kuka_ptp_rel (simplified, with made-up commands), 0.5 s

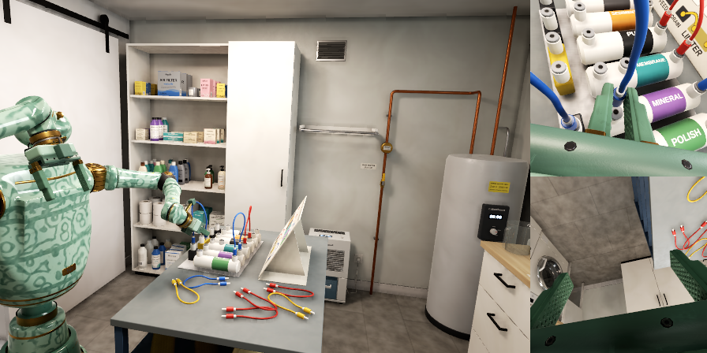R joints 141 53 -84 123 -114 127 -153, 370 -216 436, 42 -1 -91, 0 100 -1, 110. L joints 85 55 -97 115 87 -140 -5, 492 391 135, 37 71 -60, 88 -47 -1, 14. Torso joints 350. Base. Camera 1036 -932 642, -21 96 -17, 97 22 4

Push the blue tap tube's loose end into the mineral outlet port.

L: PTP_REL {A1 -1.85, A2 -1.07, A3 -0.27, A4 -1.34, A5 -2.99, A6 2.30, A7 -0.05}
L: GRIP(0.0)
